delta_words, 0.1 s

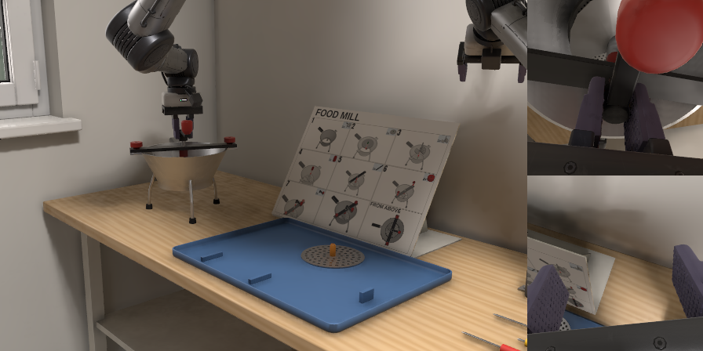R 441 71 1188, 28 70 66, 92 0 -38, 94. L -204 242 1514, 0 100 1, -96 0 -27, 21. Base. Camera 447, 0 23 97, 100 0 0

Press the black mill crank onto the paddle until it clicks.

R up 1 L up 3 tipaway 0 close 21 B500500500
